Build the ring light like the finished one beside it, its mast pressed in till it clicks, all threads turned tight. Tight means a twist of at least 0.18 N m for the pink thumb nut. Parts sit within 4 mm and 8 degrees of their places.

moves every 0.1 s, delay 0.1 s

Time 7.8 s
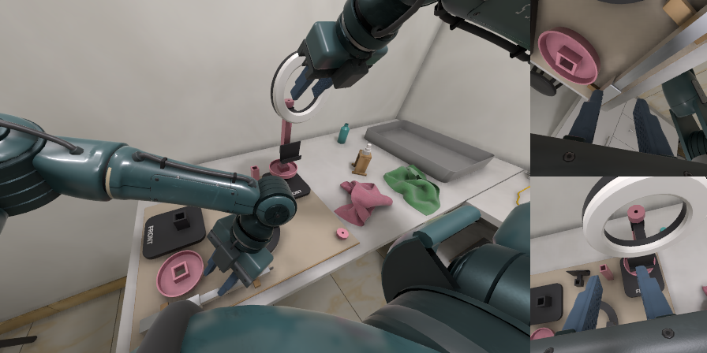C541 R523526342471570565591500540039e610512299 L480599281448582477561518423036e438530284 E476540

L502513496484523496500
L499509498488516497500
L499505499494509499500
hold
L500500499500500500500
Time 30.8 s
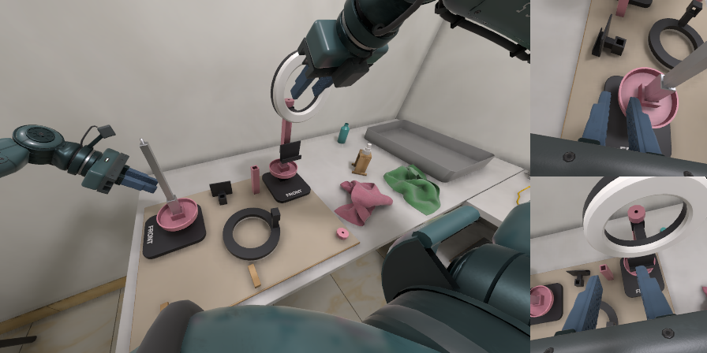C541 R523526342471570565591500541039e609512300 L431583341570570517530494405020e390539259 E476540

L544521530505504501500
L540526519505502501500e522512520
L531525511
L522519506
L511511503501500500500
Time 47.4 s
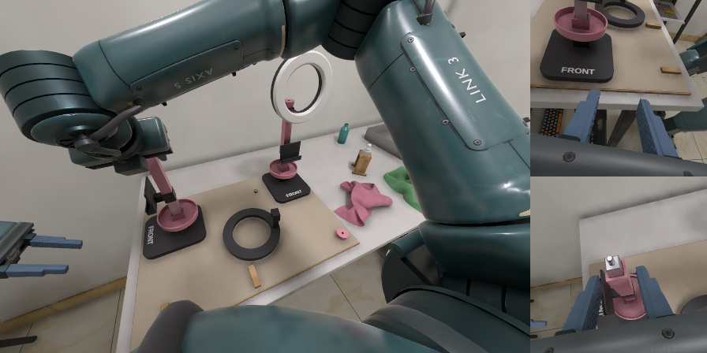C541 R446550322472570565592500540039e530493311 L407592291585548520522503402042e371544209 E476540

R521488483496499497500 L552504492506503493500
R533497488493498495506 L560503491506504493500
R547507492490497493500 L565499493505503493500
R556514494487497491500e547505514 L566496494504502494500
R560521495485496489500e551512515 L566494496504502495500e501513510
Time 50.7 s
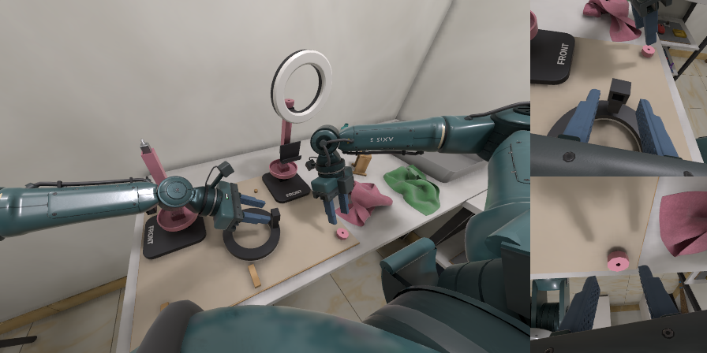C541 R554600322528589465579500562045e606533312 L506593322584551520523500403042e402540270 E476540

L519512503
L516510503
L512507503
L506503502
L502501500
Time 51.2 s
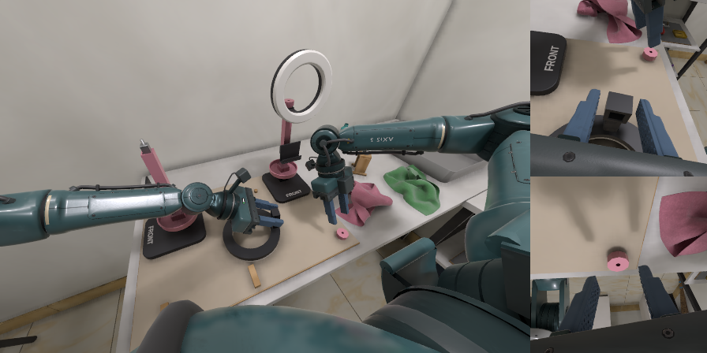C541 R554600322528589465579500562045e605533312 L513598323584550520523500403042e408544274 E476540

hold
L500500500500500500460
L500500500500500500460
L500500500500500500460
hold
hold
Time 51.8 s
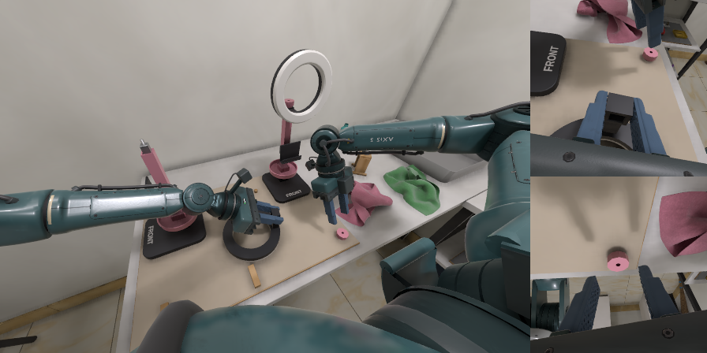C541 R554600322528589465579500562045e606533312 L513598323584550520523500403025e408544274 E476540

hold
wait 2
L500489500
L499477500499500501500
L496464498498498506500
L492456495496495513500
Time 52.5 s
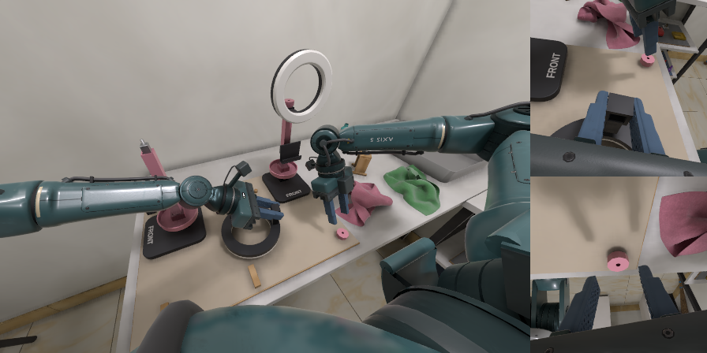C541 R555600322528589464579500562045e606533312 L512589323582553520524499403025e408534274 E476540

L487449492495493520500e521406485
L481446490494492524500e527408473
L474447489494492527500
L470448488493493528500
L464449487493495528500
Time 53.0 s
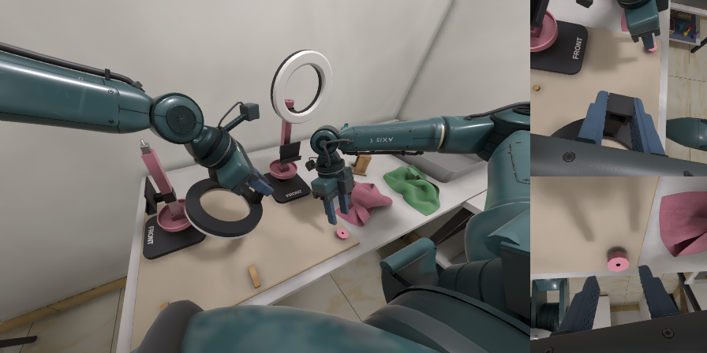C541 R554601322528589465579500562045e605534312 L501562317548585522538503407025e421490259 E476540

L459450487492496528500
L453454488492497527500e519474475
L449457491491498527500e519481481
L444462496489499527500e516491494
L440468502488499527500e511502508
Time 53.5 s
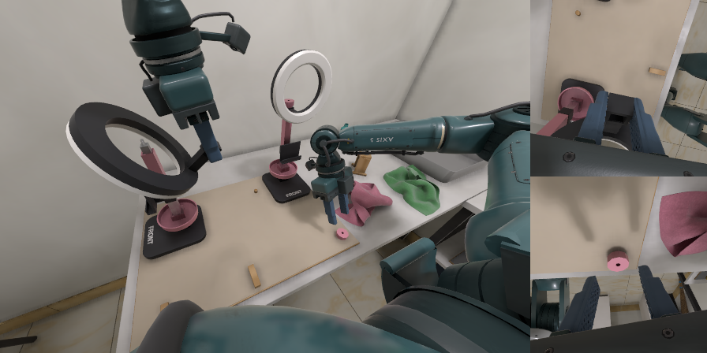C541 R554600322528589465579500562045e605533312 L476537312500600509540508409025e430477248 E476540

L437479513486500526500e513509520
L438490521485500525500
L447502525485500521500
L458512524487500517500
L472518517491500514500
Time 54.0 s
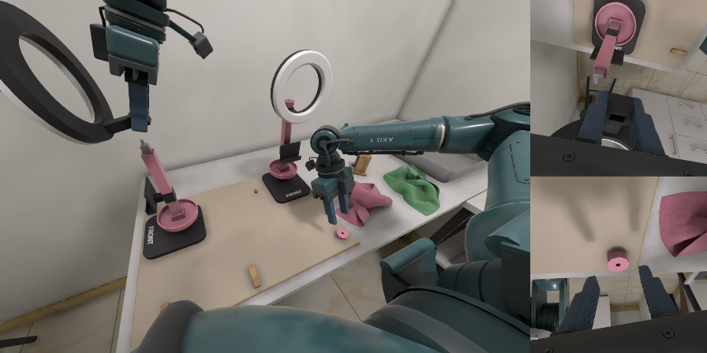C541 R554601322528589465579500562045e606533312 L447533321461591485539501408025e437485261 E476540

L484519510494500511500
L493513505497500506500
hold
hold
hold
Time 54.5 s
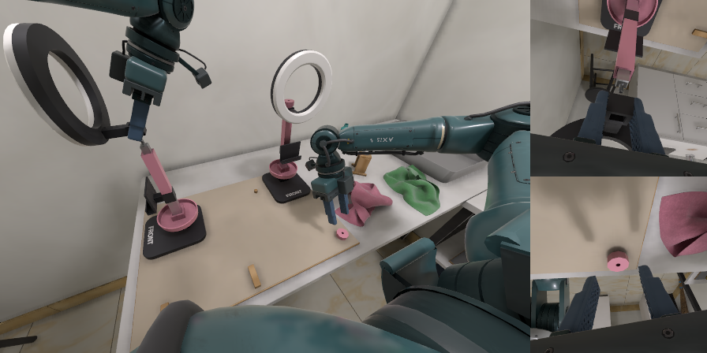C541 R554601322528589465579500562045e605533312 L442539324453586480540500408025e440490266 E476540

hold
R502507497500500499500 L500502499500499500500
R505515493 L499505499
R507521490 L499507499
R508523490 L500507500
R507519492 L500508500
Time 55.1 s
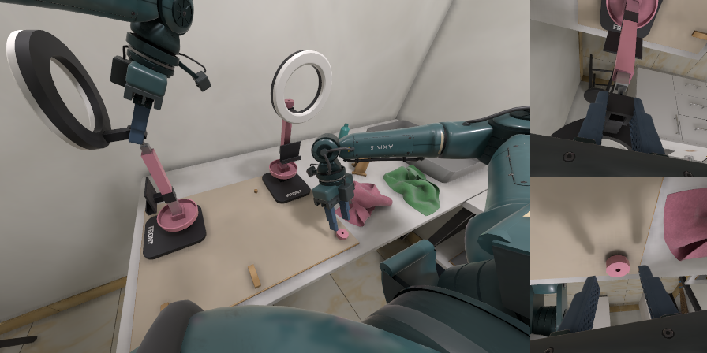C541 R557607319529589464579499562045e607536311 L442541324453586480540500409025e439490266 E476540

R504514494500500500460 L500509500e501501501
R502507497500500500460 L500512500e501501501
R501502499500500500460 L501513500e500502502
R500500500501500500464 L500512499e499503502
L500510499e499503502
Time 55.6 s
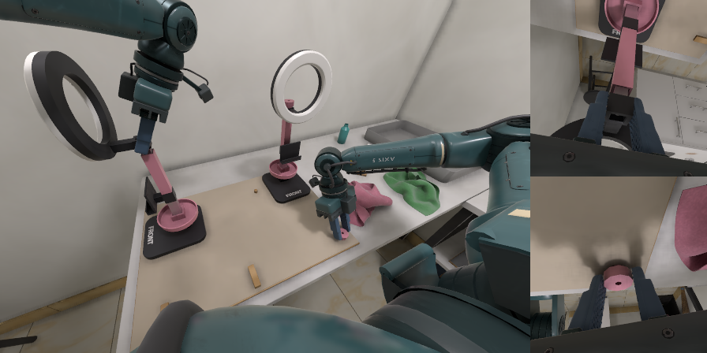C541 R558612317529589465579499562029e608538310 L442547324453586480540501409025e438491267 E476540

R500500500500500500500 L500505500e499502501
Le500500501
hold
L500501499499500500500
L500502499499500500517
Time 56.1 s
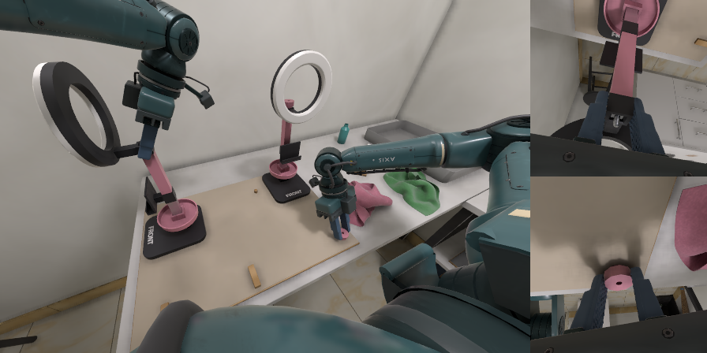C541 R558613317529589465579499562029e608538310 L442549324453586480541501409025e438491267 E476540

hold
hold
hold
R500498500 L501498501
R500490500 L505490503
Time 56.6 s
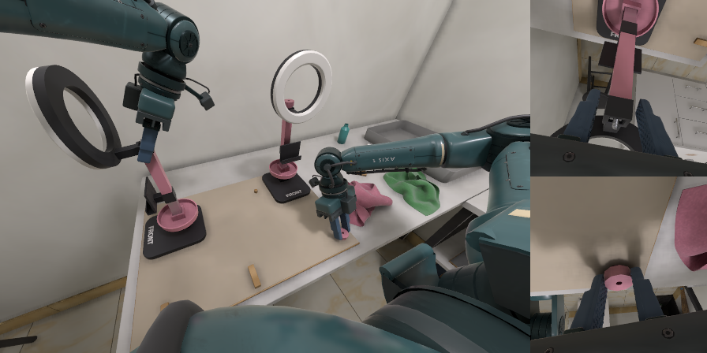C541 R558612317529589465578499562029e608537310 L442549324453586479541500409042e438492267 E476540

R499480500 L510481504
R493471499e499490500 L516469506
R486466497500499501500e495487503 L520460507501500499500
R479463495 L520455502501499496500
R474460494 L517454495502499493497e523489490
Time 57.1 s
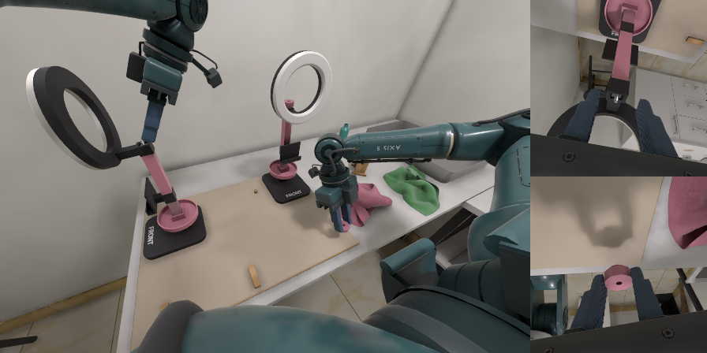C541 R554599316528590466578500563029e607532310 L450534326454587480541500409042e447492268 E476540

R468456494501500501500 L513451485503499489500e520475478
R464454493 L509448475505499485500e507468468
R461452492500501501500 L502451467506499481500e481466461
R459452493500503502500 L494457461506500477500e452471458
R457453494501504502500 L485467459507500474500e429482457
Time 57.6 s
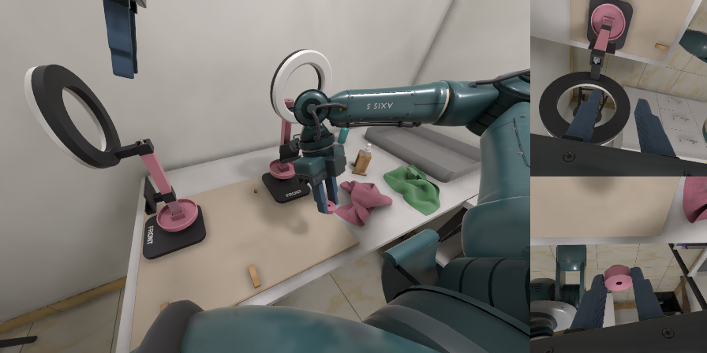C541 R535574313526590467579500562029e593519318 L454508314479597487541496409039e443476251 E476540

R456454495501506501500 L476477460508500473500e417496456
R454455496500508501500 L467492465509500473500e413513458
R452457498500511501500 L459506471509501474500
R450461500500515501500 L454518479509501476500
R447464502500520501500 L453527486509500477500e434547466
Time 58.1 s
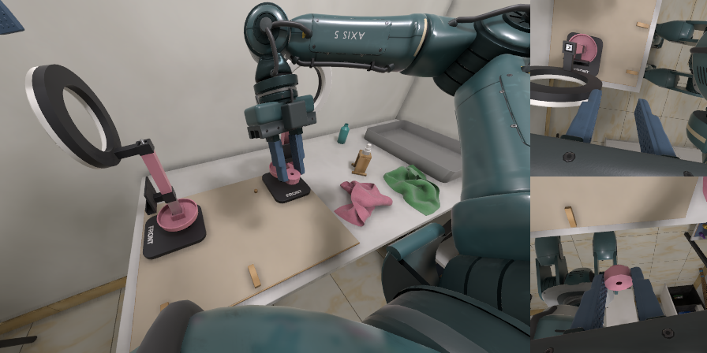C541 R511549311519592464587501549029e572505320 L438502296527596503537492407039e400484227 E476540

R444468506500524500500 L454534493508500478500
R440474509499527500500 L455538497508500480500
R438480511499530500500 L458541501509499481500
R437485513499532500500e455490492 L461544504509499481500
R436489516498533500500 L465546508510499479500
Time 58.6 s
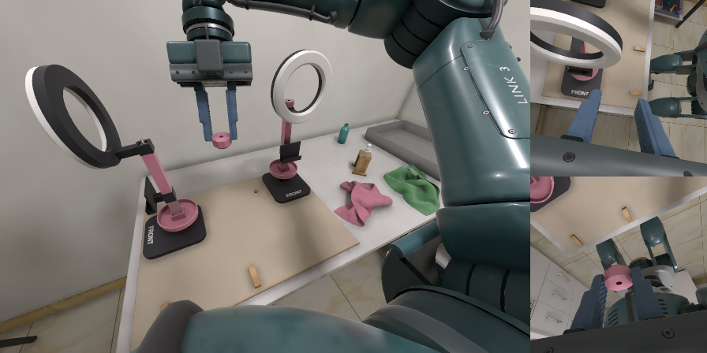C541 R479535315500591459600501502029e548497318 L414522293562577518534494406039e377511213 E476540

R436493518498534500500 L469548511511498478500
R441499517498533500500 L479548516511497477500
R449504515498531501500 L492547520511497477500e492541498
R464508512498525501500 L506540523510496480500e494541504
R479510508499518501500 L517531522508497484500e496539508
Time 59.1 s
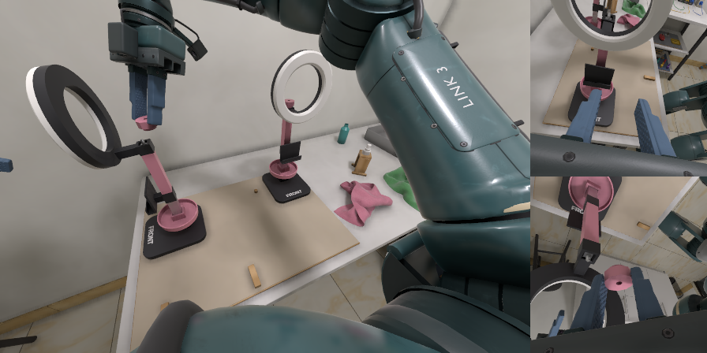C541 R448532323476589462584500446029e528499314 L404547301586540533536498407039e372534210 E476540

R489509505500513500500 L526525522507498486500e500537510
R496506503500507500500 L538522525506498488500e502537515
L546519527505498489500e504535519
L547514524503499492500e506532520
L541509520502499495500e507529520
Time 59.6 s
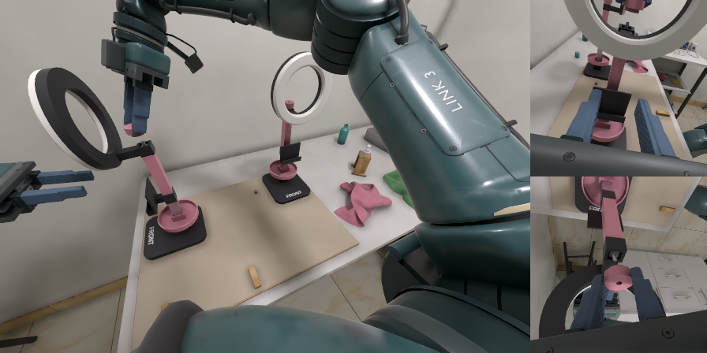C541 R444536325470589466575500434029e528499314 L422560315591515539540500408039e373553219 E476540

R500499500 L532505515501499497500e506520515
L524503510501500498500e505514511
L513501505e503507507
L504501502500500500500e501503502
hold
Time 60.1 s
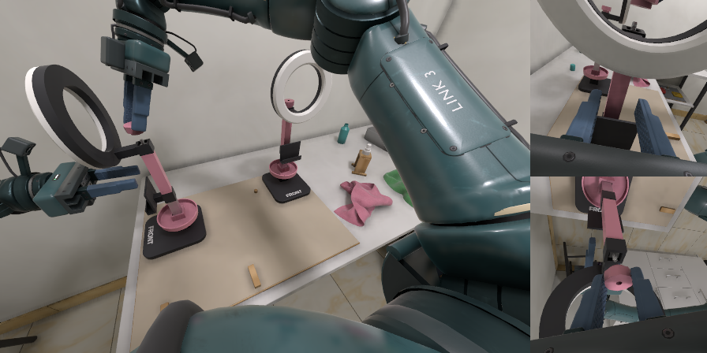C541 R444536325470589466575500434029e528499314 L435561321591510540540500408039e375559224 E476540

hold
hold
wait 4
L507501502e502505503
L514502506e504509506
R501501500 L520503508e506512510
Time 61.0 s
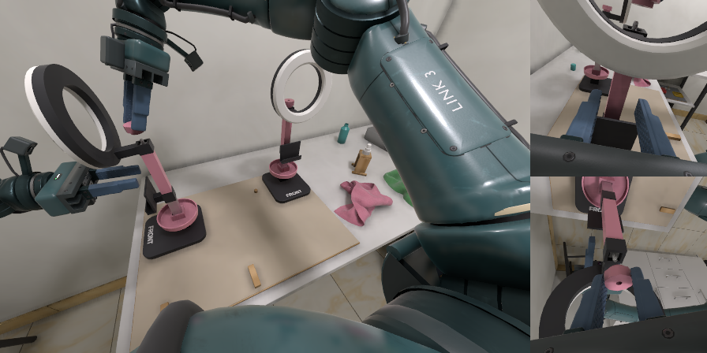C541 R444535325470589466575500434029e528499314 L437562322591511540540500408039e376561226 E476540

L522503509500499500500e507513511
R500500500 L518502508e507512510
L512501506e505508508
Le502503504
L502500501
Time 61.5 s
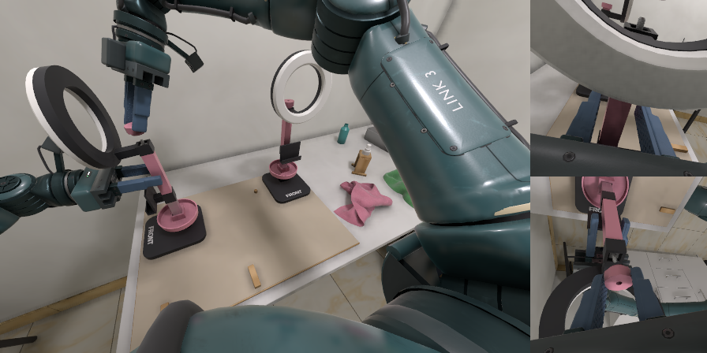C541 R444536325470589466575500434029e528499314 L446563326591510541541500409039e379566230 E476540

hold
L500500500500500500461
hold
hold
hold
